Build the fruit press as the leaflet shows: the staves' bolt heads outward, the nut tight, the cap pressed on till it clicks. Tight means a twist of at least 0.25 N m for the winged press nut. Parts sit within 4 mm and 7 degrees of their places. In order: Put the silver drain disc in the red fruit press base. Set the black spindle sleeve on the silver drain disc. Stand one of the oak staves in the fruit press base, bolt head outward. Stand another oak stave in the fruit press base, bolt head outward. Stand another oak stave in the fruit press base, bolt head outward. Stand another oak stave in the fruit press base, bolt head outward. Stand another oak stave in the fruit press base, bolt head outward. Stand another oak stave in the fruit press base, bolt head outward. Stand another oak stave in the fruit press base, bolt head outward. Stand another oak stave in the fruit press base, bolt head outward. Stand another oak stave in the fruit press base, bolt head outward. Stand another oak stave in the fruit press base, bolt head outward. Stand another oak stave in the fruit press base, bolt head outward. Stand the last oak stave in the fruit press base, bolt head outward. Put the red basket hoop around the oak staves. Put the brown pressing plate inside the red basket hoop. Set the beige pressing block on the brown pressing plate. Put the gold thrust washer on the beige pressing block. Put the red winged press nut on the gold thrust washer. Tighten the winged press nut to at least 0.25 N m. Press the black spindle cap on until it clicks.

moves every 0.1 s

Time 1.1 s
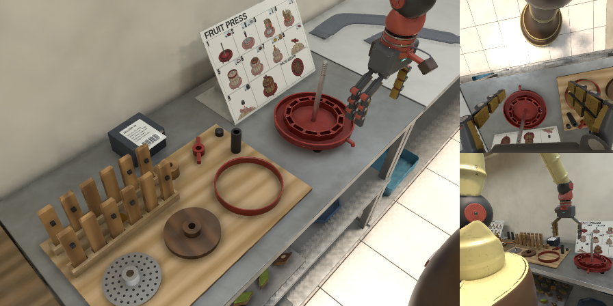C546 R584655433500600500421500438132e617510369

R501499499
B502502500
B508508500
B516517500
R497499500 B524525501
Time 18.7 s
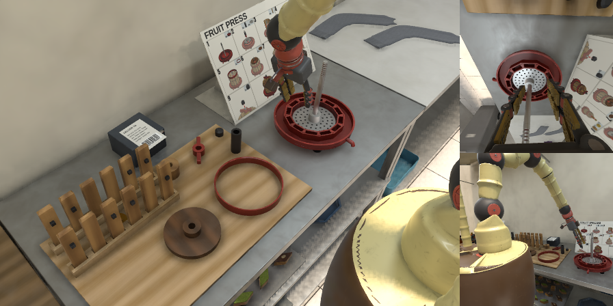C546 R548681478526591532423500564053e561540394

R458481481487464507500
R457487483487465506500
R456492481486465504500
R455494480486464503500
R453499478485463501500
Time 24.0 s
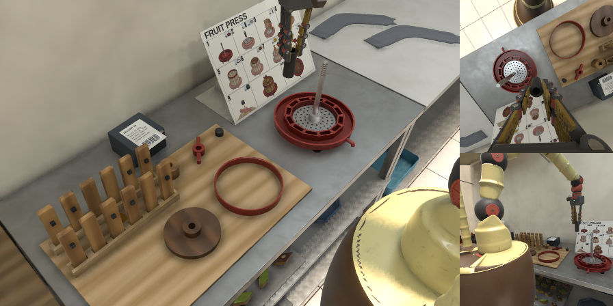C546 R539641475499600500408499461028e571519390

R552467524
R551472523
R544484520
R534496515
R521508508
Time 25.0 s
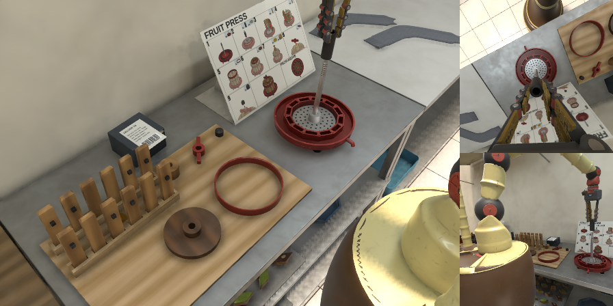C546 R565635488500600500408500462028e581519395

hold
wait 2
R500498498
hold
hold
R499497497
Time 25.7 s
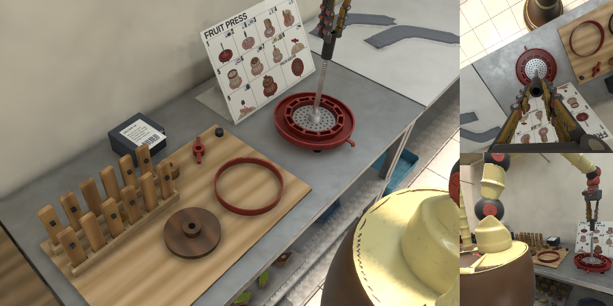C546 R565636488500600500408500462028e581519395

hold
R499498497
hold
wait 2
R500500498
R501502498
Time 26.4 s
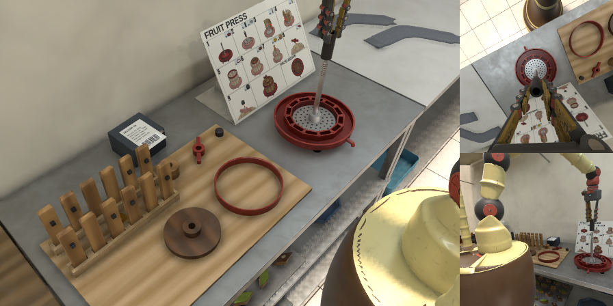C546 R565636487500600500408500462028e581519395

R501503498
R501503498
R501503498
R500503498
R500503498
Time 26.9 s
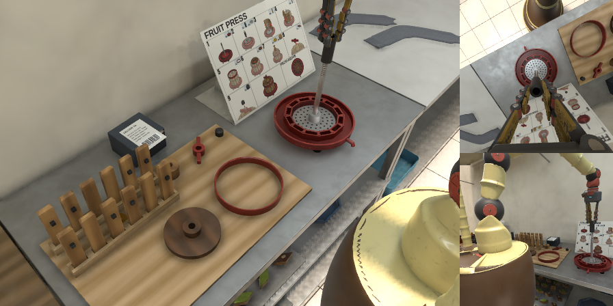C546 R565638487500600500408500462028e581520396

R500503498
R500503498
R500503498
R500504498
R500504498
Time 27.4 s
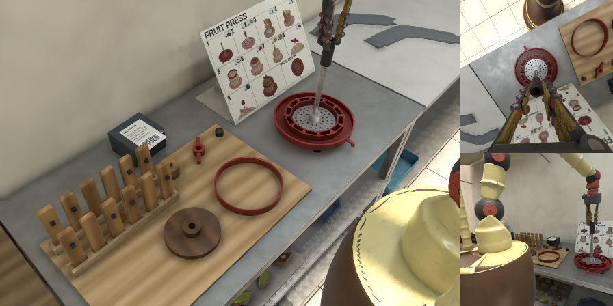C546 R565641487500600500408500462028e581521396

R500503498
R500503498
hold
hold
hold
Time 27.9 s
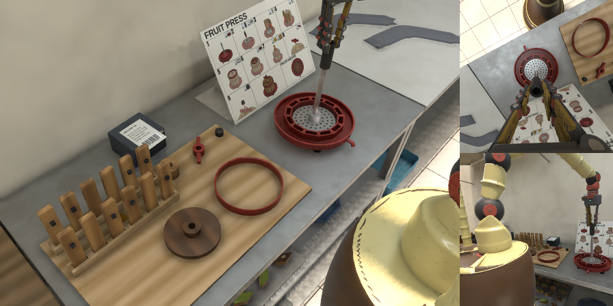C546 R565643487500600500408500462028e581522397

R500505497
R500514497
R500529498
R500541498
R500549498
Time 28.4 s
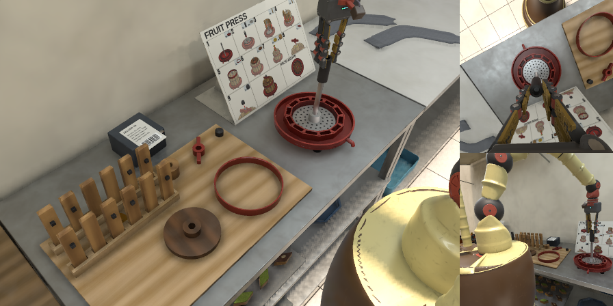C546 R565654487500600500408500462028e580526402

R500551497
R500551497
R500548497
R500539497
R500529497
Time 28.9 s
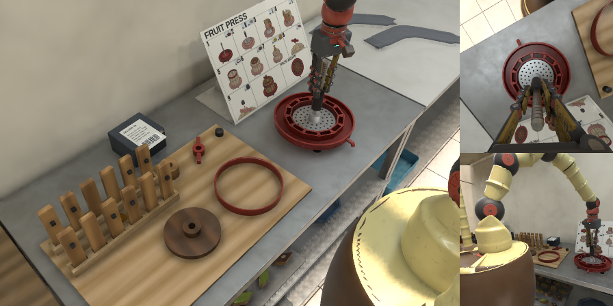C546 R565681487500600500408500462028e578539412

R500517497
R501510497
hold
R500501497
hold
hold
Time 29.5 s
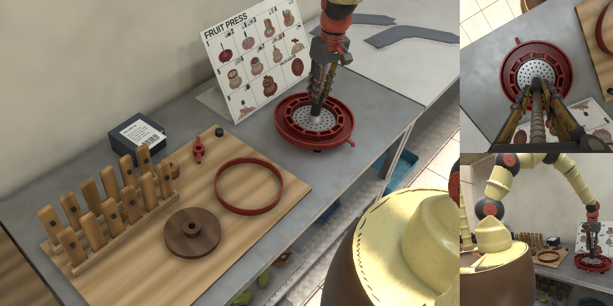C546 R565685487500600500408500462028e578542414

R500498499500500500500
hold
hold
hold
R500498499500500500516
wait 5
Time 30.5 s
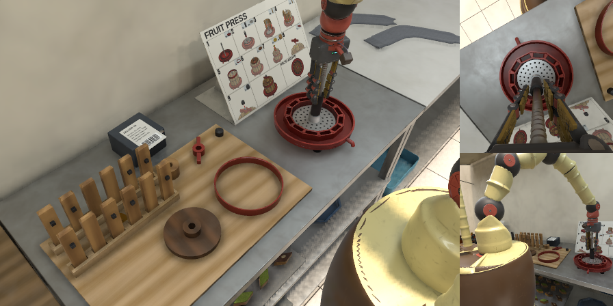C546 R565685488500600500408499462035e578542415

hold
hold
R500496498
R500491497
R500483497
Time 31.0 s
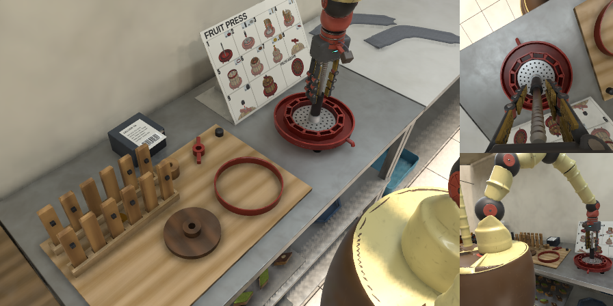C546 R565684487500600500408500462044e578541414

R500471497
R500461498
R500457499
R500453499
R500445500
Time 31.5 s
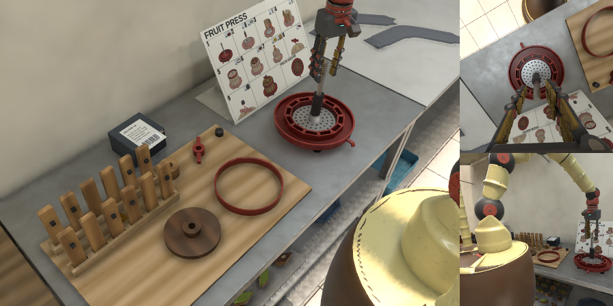C546 R566663487499600500408500461044e580531406

R497441498500500500492
R491447492500501499500
R480460484499504499500
R466476474499508500500
R454489466499512500500
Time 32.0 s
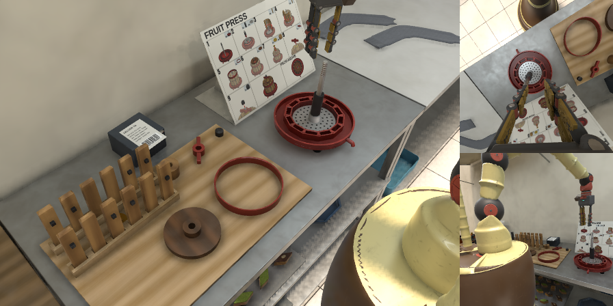C546 R555642479500600500405500469036e578519393

R447499460500515500500
R445503459500517500500
R445506457499518501500
R445506458499518501500
R446506458500518501500
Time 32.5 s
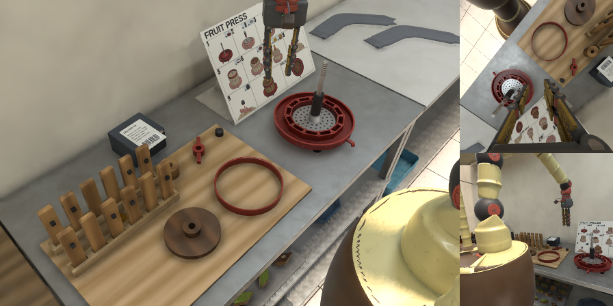C546 R529645460501600500400501497036e568516383

R446506458500518501500
R446506458499518501500
R445506459499518501500
R445507459500519501500
R445507459500519501500
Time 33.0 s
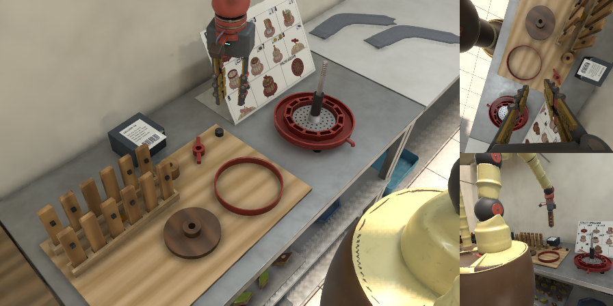C546 R500649438501600501405501530036e555517375

R446508459500518502500
R446509459499518502500
R447510459499518501500
R446512460500517501500
R447515460500515501500
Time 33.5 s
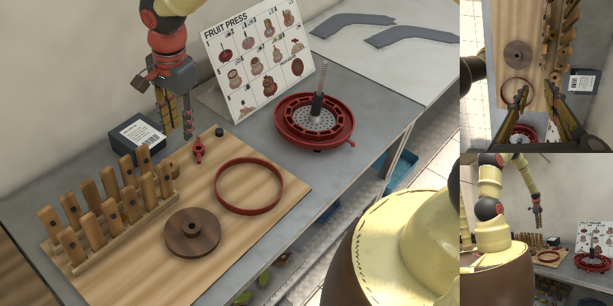C546 R468655414501600501421501561036e540522369

R450517462500512502500
R457520468499508502500
R468521476
R482520486
R494515494
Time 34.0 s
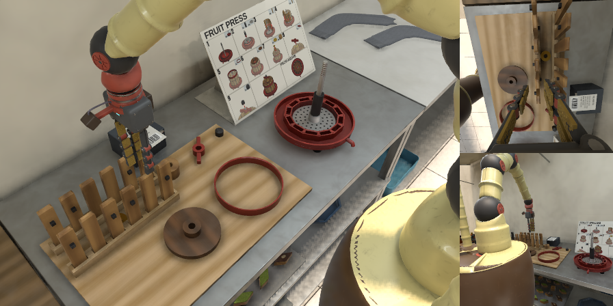C546 R451666401501600500427501569036e526531366

R500507499
R501501500
hold
hold
hold
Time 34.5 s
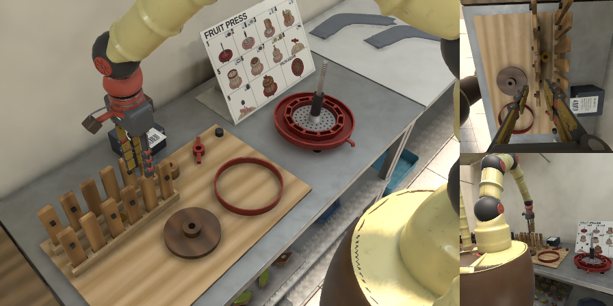C546 R451668401500600500427500569036e525532366

hold
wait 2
R502498500
R503498501
R503498502
hold
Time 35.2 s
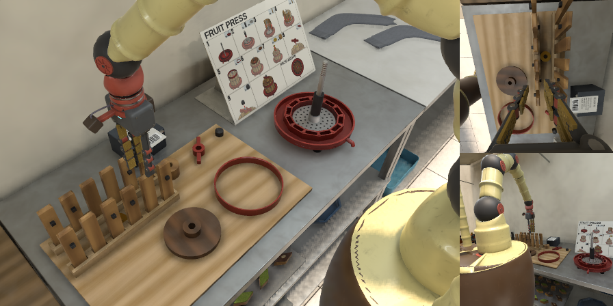C546 R451668402500600500427500569036e525532367

hold
hold
R502505501
R502513502
R502524503500501500500
R501529502
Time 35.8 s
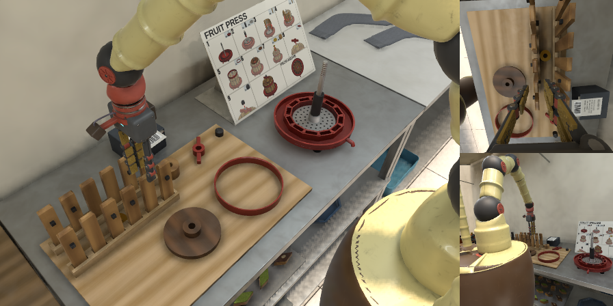C546 R451675403500600500428501569036e522536368

R502525500
R502515500501500501472
R502505500
hold
R502498499500500500500
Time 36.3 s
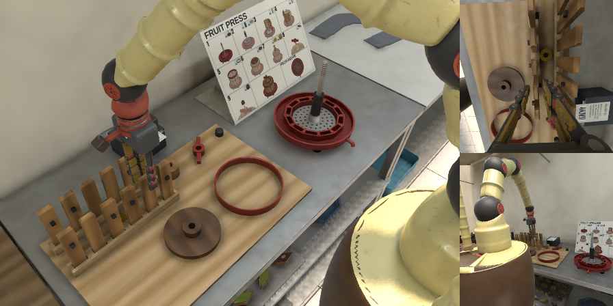C546 R451682403500600500428500569031e520540369

hold
hold
hold
R501498500
hold
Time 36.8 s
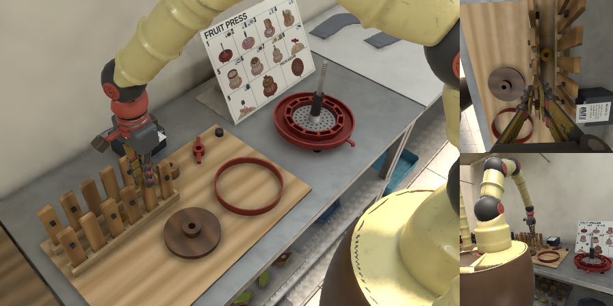C546 R451682403500600500428500569011e520540369

R501498500500500500496
R501497500
R501491500
R502483500
R502468500
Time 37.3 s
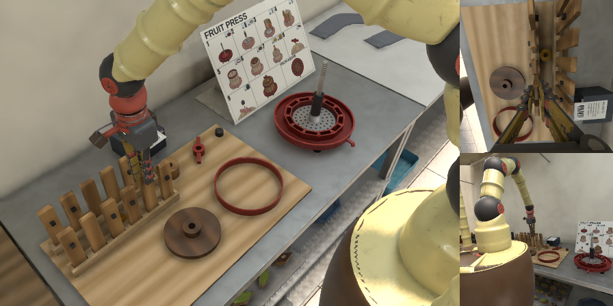C546 R451677403500600500428500569011e521538369

R502454500
R501440500500502500500
R502432500500504500500
R501428500500507500500
R502428501499510499500
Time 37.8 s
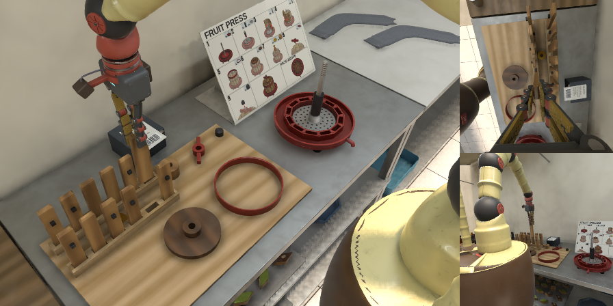C546 R451645403499600501433499574011e532524363

R502429501499512499500
R502428502500513499500
R503428502500514499500
R504429503500514500500
R506433504500514500500
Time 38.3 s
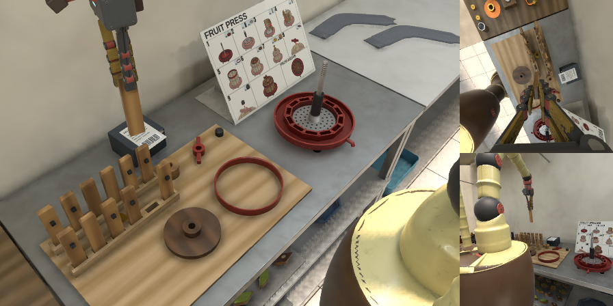C546 R452609404499600501453499588011e543513359

R509439505499513499500
R512455508499510499500
R516472512500508500500
R526489519500508500500
R537499527500510500500
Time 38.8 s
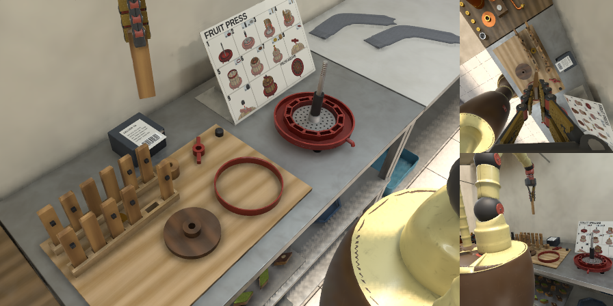C546 R461593411500600500469500595011e550508358

R548506535500512499500
R554507540500514499500
R557507542500514499500
R557507542501514499500
R556507541501514499500
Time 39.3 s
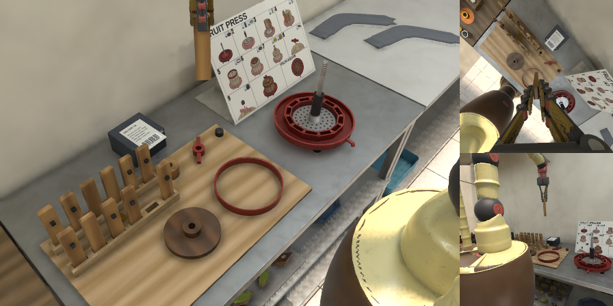C546 R489597432500600499494501600011e562506362

R556508541501514499500
R556508542501514499500
R557508542501514499500
R557508542501515499500
R557508542501515499500
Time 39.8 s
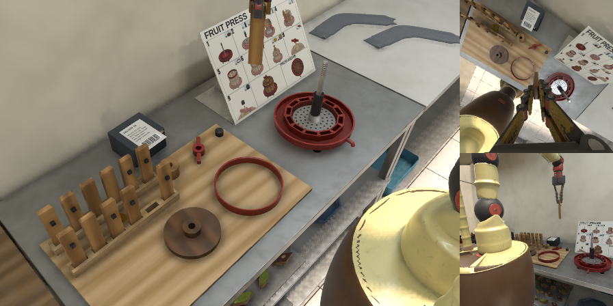C546 R518602454500600499520501598011e570506368

R556508542501514499500
R556508543501514500500
R556509542501514500500
R557509542501514499500
R557508542501514498500
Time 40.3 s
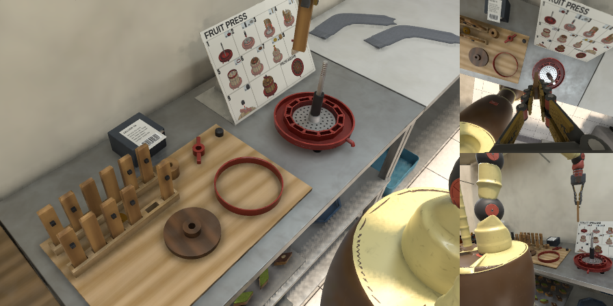C546 R547607477499600499544501590011e576509379

R556508542501514499500
R554508541501514499500
R552508539501513499500
R545508533501511499500
R535511525501508499500
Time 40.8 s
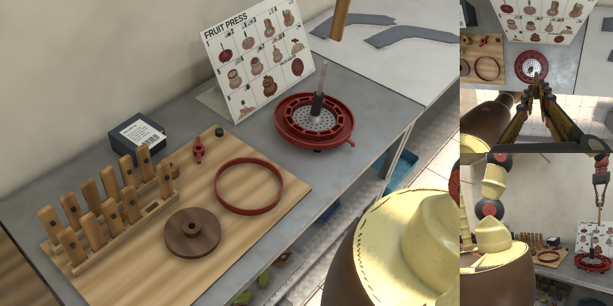C546 R573613497499600499563501577011e584517395

R522522516501506499500
R513537509501506499500
R507554504501505499500
R505563503501503500500
R503569501501502500500
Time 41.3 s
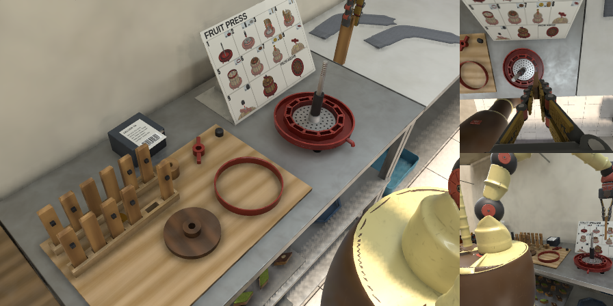C546 R579638502500600499569501572011e586525405

R502568500
R501562498
R500553498
R499538498
R498524498
